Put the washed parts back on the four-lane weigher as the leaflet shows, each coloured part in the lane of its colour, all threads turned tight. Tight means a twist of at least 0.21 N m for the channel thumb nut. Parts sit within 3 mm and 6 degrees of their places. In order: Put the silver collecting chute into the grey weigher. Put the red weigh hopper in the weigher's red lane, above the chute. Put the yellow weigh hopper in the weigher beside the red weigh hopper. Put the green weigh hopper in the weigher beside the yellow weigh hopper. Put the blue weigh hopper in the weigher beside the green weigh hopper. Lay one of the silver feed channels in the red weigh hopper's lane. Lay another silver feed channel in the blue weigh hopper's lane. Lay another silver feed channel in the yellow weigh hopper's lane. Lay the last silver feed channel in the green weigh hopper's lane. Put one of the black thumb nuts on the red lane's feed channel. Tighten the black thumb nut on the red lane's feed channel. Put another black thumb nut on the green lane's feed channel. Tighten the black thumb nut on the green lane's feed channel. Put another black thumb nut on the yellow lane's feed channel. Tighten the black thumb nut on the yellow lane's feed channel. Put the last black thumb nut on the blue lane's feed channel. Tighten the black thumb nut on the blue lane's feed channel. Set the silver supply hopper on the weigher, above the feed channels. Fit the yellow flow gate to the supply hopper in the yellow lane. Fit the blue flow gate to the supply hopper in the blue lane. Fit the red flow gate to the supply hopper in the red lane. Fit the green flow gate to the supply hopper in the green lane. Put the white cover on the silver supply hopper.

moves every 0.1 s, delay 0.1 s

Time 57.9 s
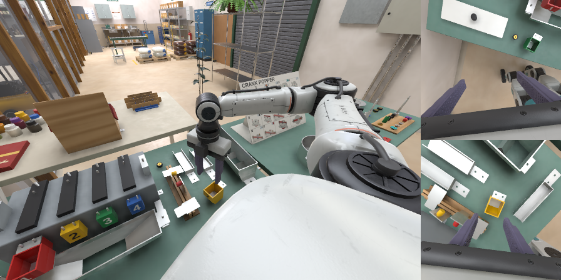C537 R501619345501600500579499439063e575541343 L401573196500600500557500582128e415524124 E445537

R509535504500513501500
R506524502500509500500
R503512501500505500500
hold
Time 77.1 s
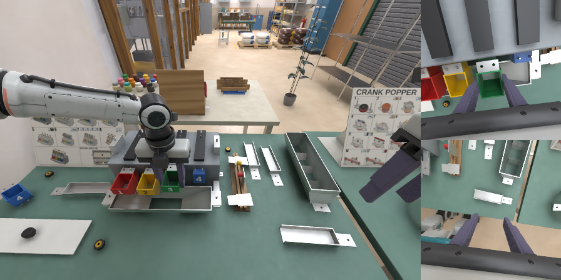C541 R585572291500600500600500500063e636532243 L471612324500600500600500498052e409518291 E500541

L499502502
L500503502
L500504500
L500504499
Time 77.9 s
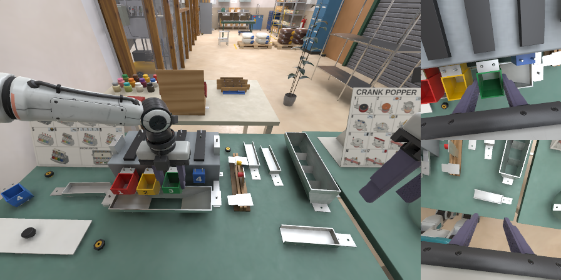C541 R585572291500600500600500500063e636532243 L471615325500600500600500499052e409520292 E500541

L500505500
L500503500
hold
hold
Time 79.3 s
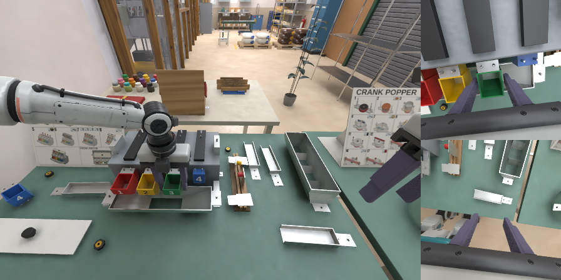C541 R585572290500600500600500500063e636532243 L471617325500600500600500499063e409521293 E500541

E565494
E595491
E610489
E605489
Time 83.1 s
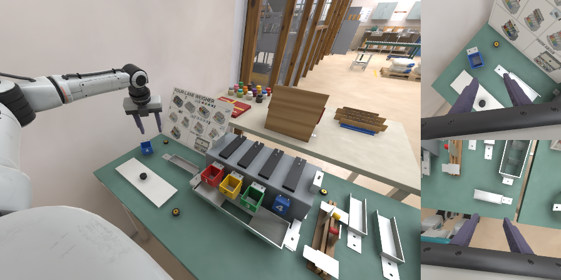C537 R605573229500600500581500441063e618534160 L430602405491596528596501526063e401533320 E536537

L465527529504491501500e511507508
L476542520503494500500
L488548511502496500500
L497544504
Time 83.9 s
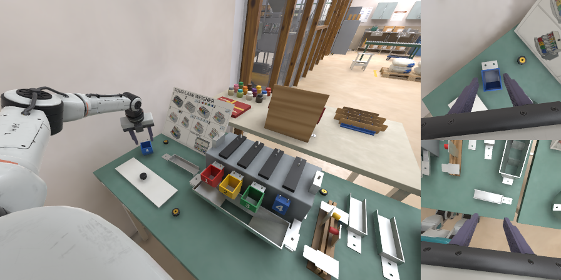C537 R605573228500600500581500441063e618534160 L416629416487594531592500539063e409540326 E536537

hold
hold
L500507500
L501515500
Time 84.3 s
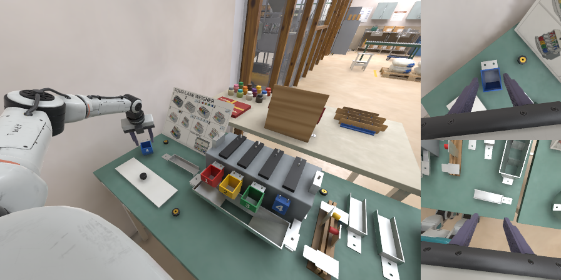C537 R605573229500600500581500441063e618534160 L416630416487594531592500539063e410541326 E536537

L501519500501501500500
L500520499
L500517499
L501512500
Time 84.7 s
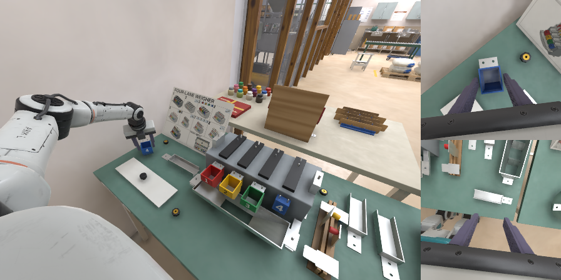C537 R605573228500600500581500441063e618534160 L416639416487594532593500538063e412544327 E536537

L501506501
hold
L500500500
hold
L499500499500500500496
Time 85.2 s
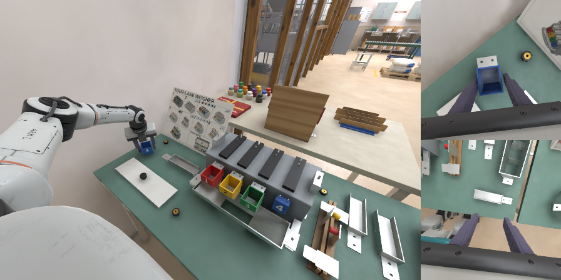C537 R605573228500600500581500441063e618534160 L416640416487594532593500538063e412545328 E536537

hold
L500500500
L501500500500500500496
L501500500500500500496
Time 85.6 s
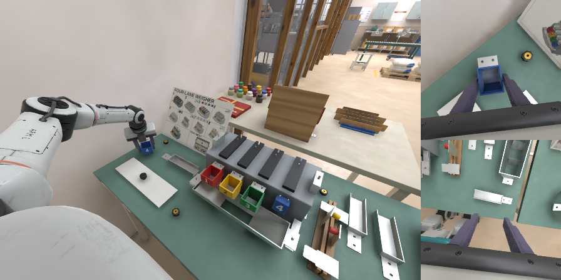C537 R605573228500600500581500441063e618534160 L416640416487594532593500538057e412545328 E536537

L500500500500500500496
L499500500500500500496
L500500500500500500496
L500500500500500500496
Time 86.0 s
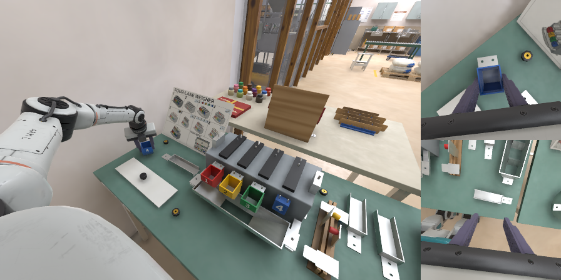C537 R605573228500600500581500441063e618534160 L416640416487594532593500538052e412545328 E536537

hold
L500500500500500500496
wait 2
L500493500
L500484500
L500473500
Re500501500 L500464500e491484495
L500453500
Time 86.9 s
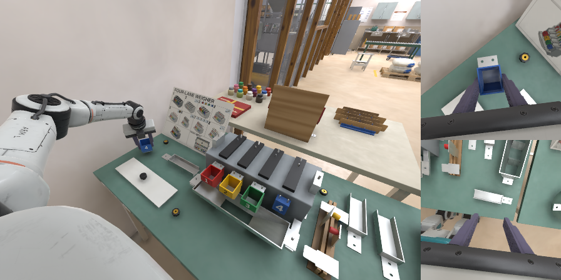C537 R605573228500600500581500441063e618534160 L416632416487594532593500538052e408540326 E536537

L501445499
L505442495499501500500
L513445489499503500500
L526457479500506500500
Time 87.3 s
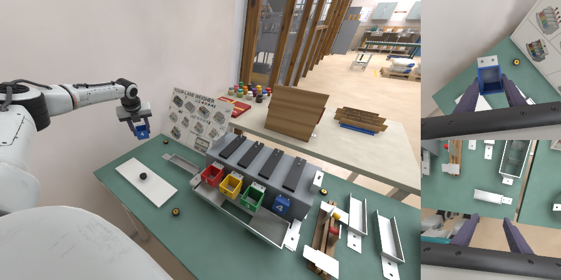C537 R605573228500600500581500441063e619534160 L418608415488594532593500536052e403535321 E536537

L537472470500508500500
L544486464500510500500
L548495462499511500500
L549500460499511500500
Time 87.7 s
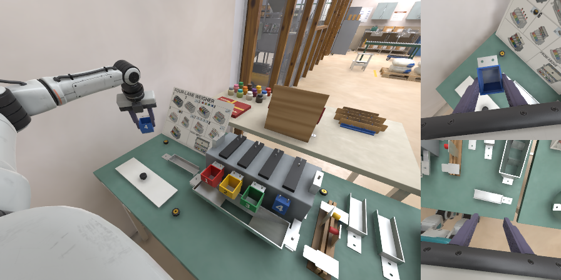C537 R605573228500600500581500441063e618534160 L434597401492594534597500524052e396535316 E536537

L549501460499511500500e499498498
L549501459499511499500e501495500
L549500460499511499500
L549500459499511500500
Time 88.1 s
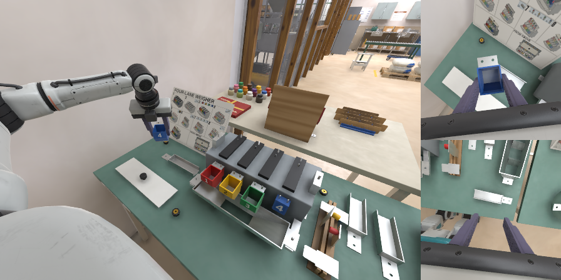C537 R605573229500600500581500441063e618534160 L455596384497593535600500508052e396534316 E536537

L549501459499512500500
L549500460499512499500
L548500460498511499500
L548499460499511500500e525484516
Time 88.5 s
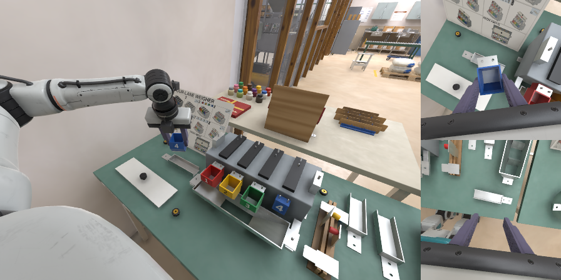C537 R605573228500600500581500441063e618534160 L476596367503594535600500491052e403531322 E536537

L548499460499511500500e531483517
L548499460499511500500e534484517
L547500460499511499500e538483515
L548499460500511499500
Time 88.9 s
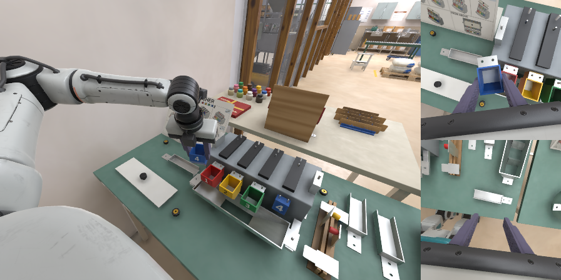C537 R605573228500600500581500441063e618534160 L497595349508594533597501475052e419523329 E536537

L547498460500511499500
L547498460499511500500
L548499460499511500500e552489507
L548498461500511499500e553488502
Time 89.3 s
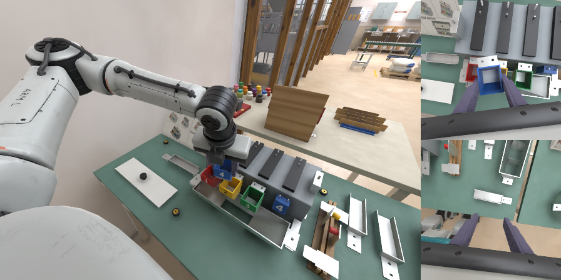C537 R605573228500600500581500441063e618534160 L517595332513594531592501460052e441517333 E536537

L547498461500511499500e553490498
L547499460500511499500e554493494
L545502462499511499500e550499492
L535517471499508499500e542507493
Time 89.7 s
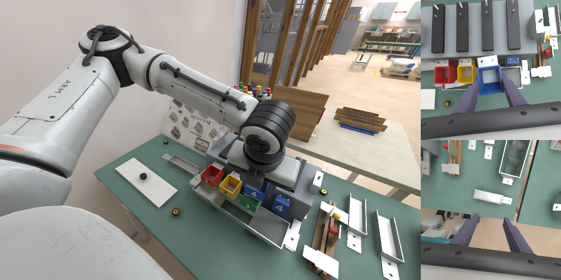C537 R605573228500600500581500441063e618534160 L538594314518594529584501445052e465514331 E536537

L523533482500505499500
L513537495500503499500
L507532504
L506521509
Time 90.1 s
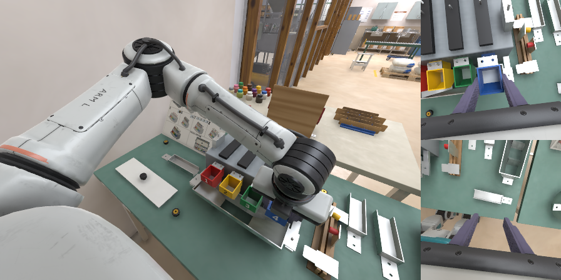C537 R605573228500600500581500441063e618534160 L547608308521594527580500440052e475522331 E536537

L506511509
L504504506
hold
hold
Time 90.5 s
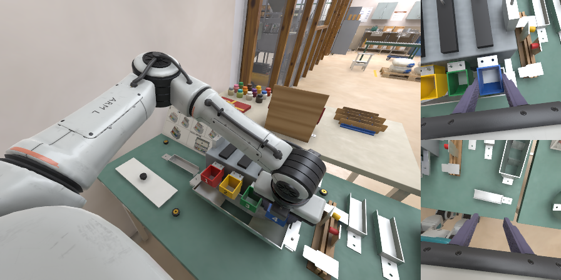C537 R605573228500600500581500441063e618534160 L549612311521594527580500440052e475524331 E536537

hold
L501501501501500500500
L501503502
L501504502
L500504501
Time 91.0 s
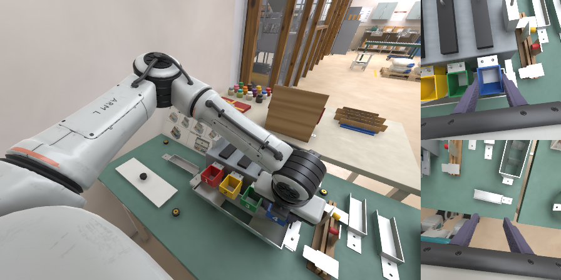C537 R605573228500600500581500441063e618534160 L550613311521594528580500440052e476525331 E536537

L500504500
L500504500
L500504500
L500505500
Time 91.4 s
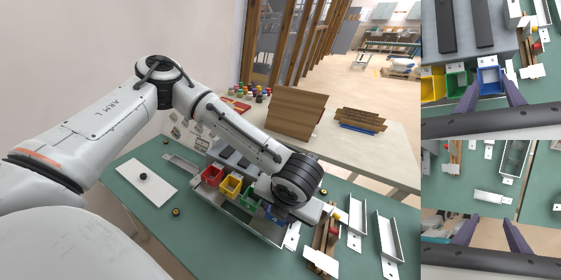C537 R605573228500600500581500441063e618534160 L550615312521594528580500440052e476526331 E536537

L500506500
L500506500
hold
hold
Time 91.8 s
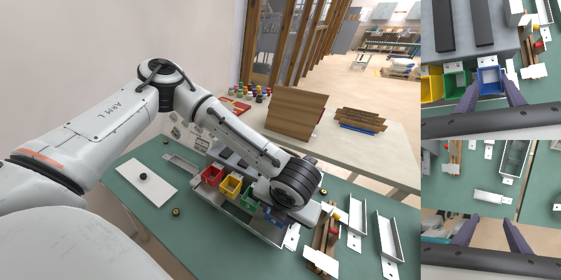C537 R605573228500600500581500441063e618534160 L550617312521594528580500440052e476527331 E536537

hold
L500500500500500500511
hold
hold
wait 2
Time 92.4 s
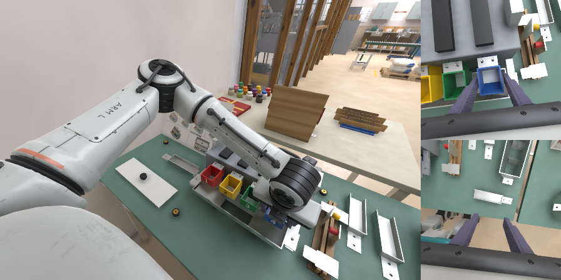C537 R605573228500600500581500441063e618534160 L550617312521594528580500440063e476527331 E536537

hold
L500492500e500491498
L500483500e498487498
L500479499
L500481500
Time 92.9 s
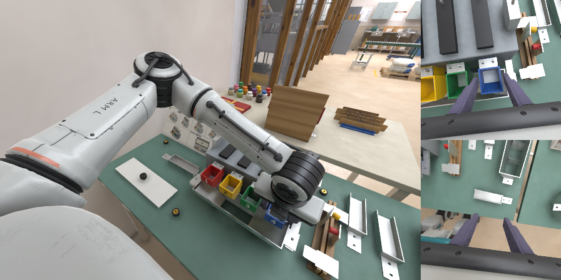C537 R605573229500600500581500441063e618534160 L550611311521594528580500440063e475523331 E536537

L500488500
hold
L500500500
hold
L500499501500500500496
L500493501
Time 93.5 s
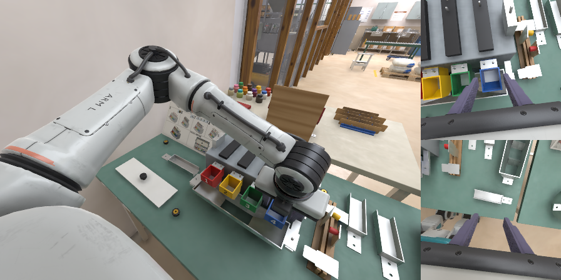C537 R605573228500600500581500441063e618534160 L550608311521594528580500440063e475522331 E536537

L498487502500499500500
L489487510499495500496
L478490520497490500500
L468494530496484499500e463498508
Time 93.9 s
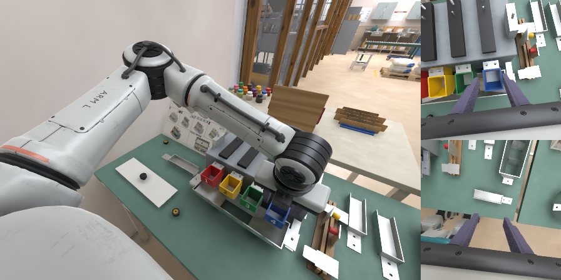C537 R605573229500600500581500441063e618534160 L546604315520594528583499444057e468520332 E536537

L461497536495481499500e456499507
L458497539495480500500e453502506
L457497540495479500500e454503503
L456497541495479500500
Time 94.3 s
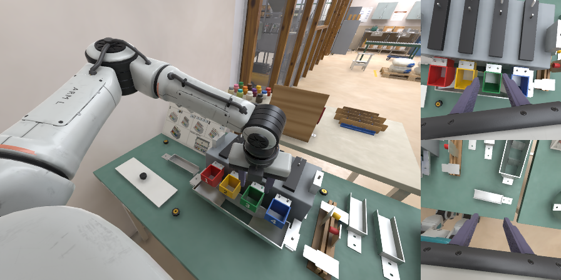C537 R605573229500600500581500441063e618534160 L530601330513596525595495470057e448520335 E536537

L457497541495479500500
L457497540495479500500
L457497540495479500500
L457497540495478499500e469506493
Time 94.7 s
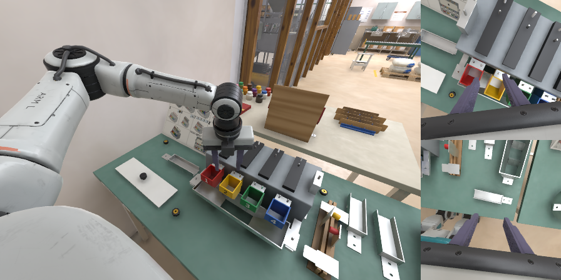C537 R605573228500600500581500441063e618534160 L510600348507598521600493502057e430524333 E536537

L457497540495478499500e473503492
L458497540496479500500
L458497539495480500500
L458497539495479500500
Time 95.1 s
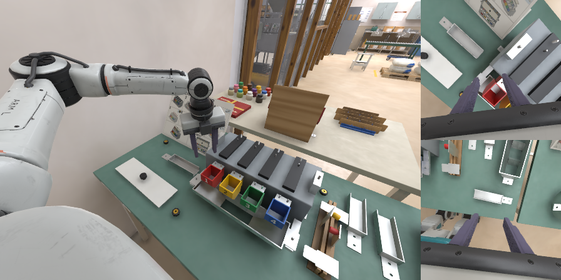C537 R605573228500600500581500441063e618534160 L492599366502599514594493534057e419526330 E536537

L457497540496479500500
L458497540496479500500e496500498
L458498539495479499500
L460504539495480499500
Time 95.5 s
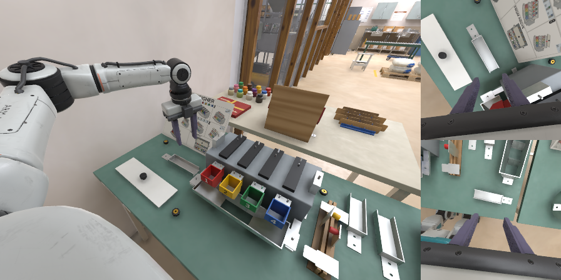C537 R605573228500600500581500441063e618534160 L473598383500600506578496563057e417528329 E536537

L462515536496481500500
L471531528498485500500
L481546519499490500500
L491555509e511518507
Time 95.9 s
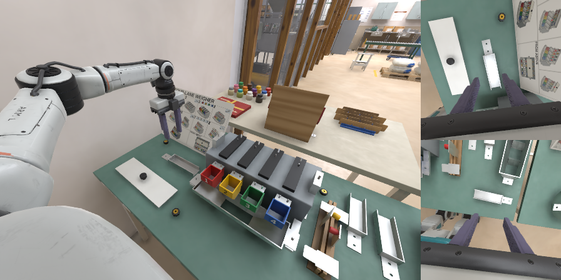C537 R605573228500600500581500441063e618534160 L459607397501600500560500580057e422534332 E536537

L498557503501499501500
L501552501
L500545500
L501533500
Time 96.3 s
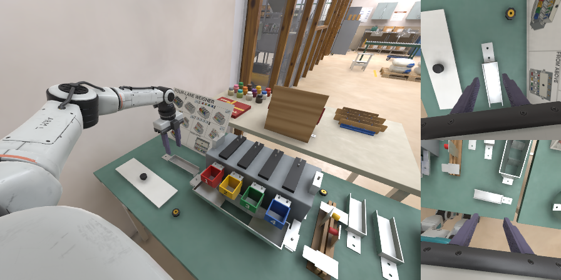C537 R605574228500600500581500441063e618534160 L457631398500600500558500582057e427543334 E536537

L501522500
L501511500
L500503500500500500500
hold
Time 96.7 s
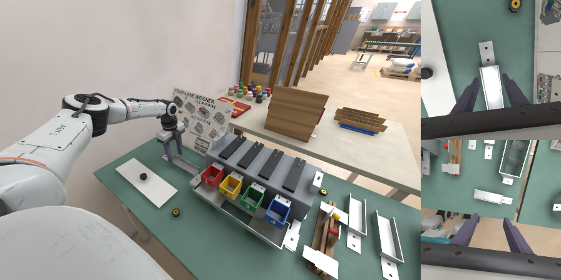C537 R605574228500600500581500441063e618534160 L457639398500600500558500582057e428546334 E536537

hold
L499506500
L499512500
L500515500
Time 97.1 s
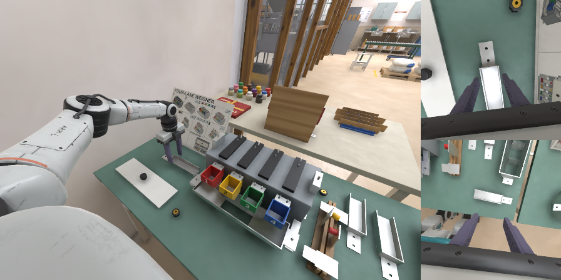C537 R605574228500600500581500441063e618534160 L457642398500600500558500582057e429547334 E536537

L500515500
L500513500
L500510500
L500506500
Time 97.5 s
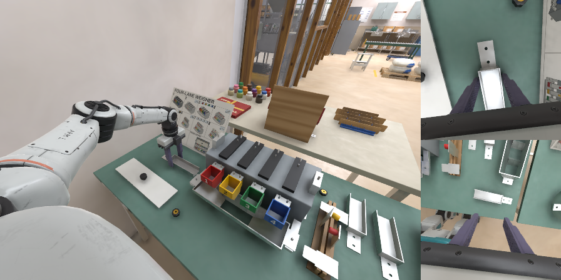C537 R605574228500600500581500441063e618534160 L457648398500600500558500582057e431551334 E536537

hold
hold
hold
L500500500500500500496
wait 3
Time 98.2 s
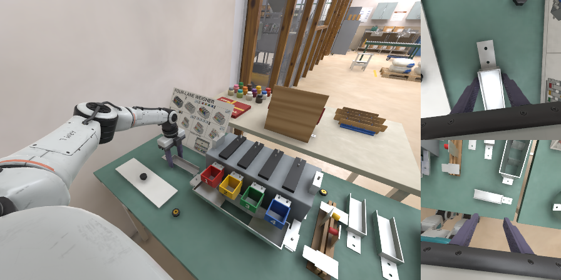C537 R605574228500600500581500441063e618534160 L457648398500600500558500582057e431551334 E536537

hold
L500500500500500500496
hold
L500500500500500500496
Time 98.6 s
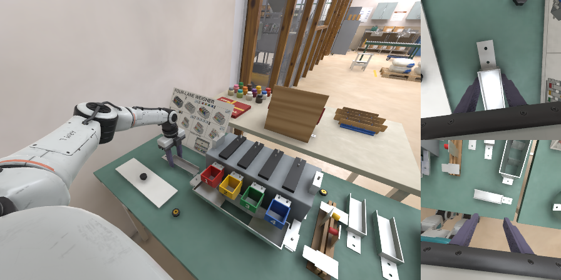C537 R605574228500600500581500441063e618534160 L457648398500600500558500582050e431551334 E536537

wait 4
L500492500e498492501
L500484500
L500472500
L500463500
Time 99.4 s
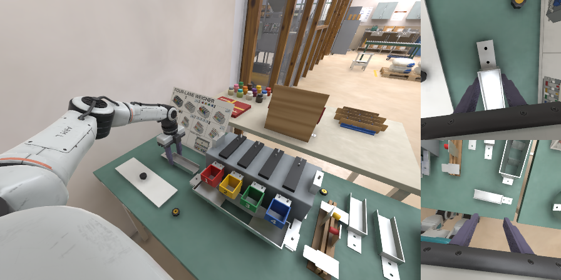C537 R605573228500600500581500441063e618534160 L457641398500600500558500582050e429546334 E536537

L501452500
L501444500
L500440499e490475496
L502440499500501500500e494476497
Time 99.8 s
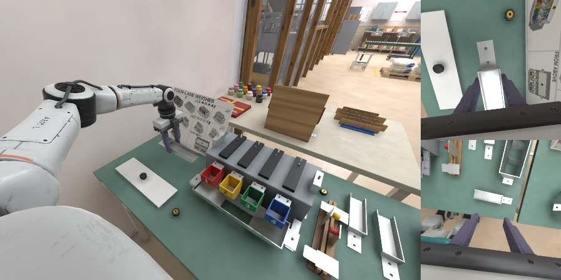C537 R605573228500600500581500441063e618534160 L457618398500600500558500582050e423536332 E536537

L510442496500506500500e499477498
L519446493499513500500
L532459489499522500500
L542474486500529500500
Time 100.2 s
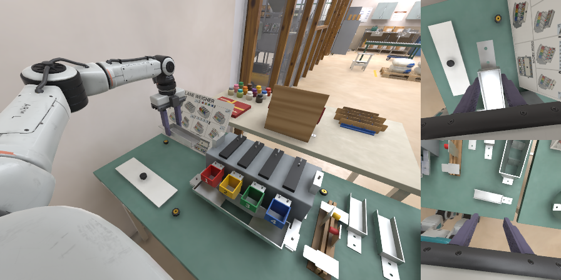C537 R605573228500600500581500441063e619534160 L465595395500600500573500569050e424527332 E536537

L547485484500532500500
L547490484500533500500e522492505
L547492484500533500500e524492504
L547492483500533500500e526494504
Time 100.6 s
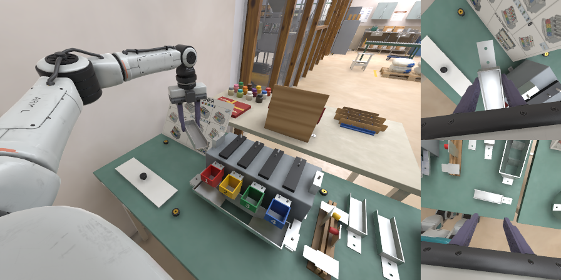C537 R605573228500600500581500441063e618534160 L486590388499600501597500526050e434524334 E536537

L548492483499533499500e529496504
L547492484499533499500e531496503
L547492484500532500500e532496501
L547493484500532500500e534498500
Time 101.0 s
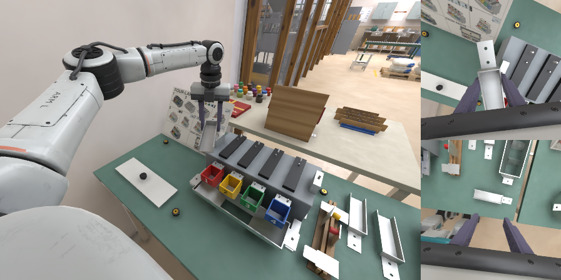C537 R605573228500600500581500441063e619534160 L506587381500600500597500476050e447522335 E536537

L545495484500531499500e535498500
L540500486500528499500
L524513492500518500500
L508525497
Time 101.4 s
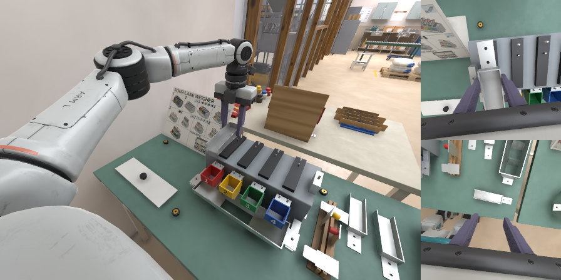C537 R605573229500600500581500441063e618534160 L523588375500600500580500440050e460523335 E536537

L500524500
L499516501
L499507500
L500502500
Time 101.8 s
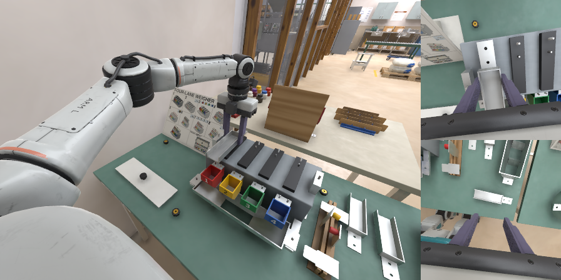C537 R605573228500600500581500441063e618534160 L523596375500600500580500440050e459527335 E536537

hold
hold
L500501499
L499503499500501500500
L499504499
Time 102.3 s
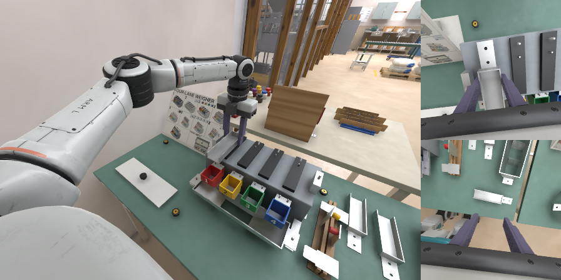C537 R605573228500600500581500441063e618534160 L523597375500600500580500440050e459527335 E536537

L499504500
L500504500
L500505500
L500506499
